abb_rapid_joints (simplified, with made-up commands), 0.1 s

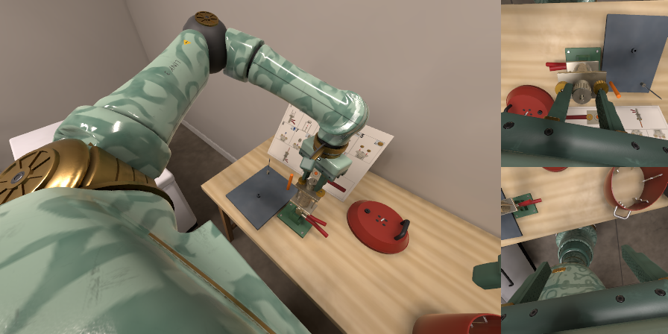R joints 145 42 -105 129 161 -101 111, 306 -149 429, 0 0 -100, 0 -100 0, 110. L joints 114 32 -115 109 124 -85 82, 442 135 242, 0 0 -100, 24 97 0, 37. Torso joints 348. Base. Camera 118 56 622, 47 47 -75, 71 -70 0
T_ROB_R: MoveAbsJ [144.9,41.8,-105.2,128.7,160.7,-101.0,110.9], v10, fine, tool0;
T_ROB_R: g_MoveTo 110.0;
T_ROB_L: MoveAbsJ [113.6,32.4,-114.6,108.9,123.9,-84.7,82.5], v10, fine, tool0;
T_ROB_L: g_MoveTo 37.1;
Set_torso [348.2];
Set_base [0.0,0.0,0.0];

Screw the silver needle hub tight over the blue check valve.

T_ROB_L: MoveAbsJ [117.6,30.6,-119.7,108.7,125.1,-79.6,109.4], v300, fine, tool0;
Set_base [0.1,0.0,0.0];
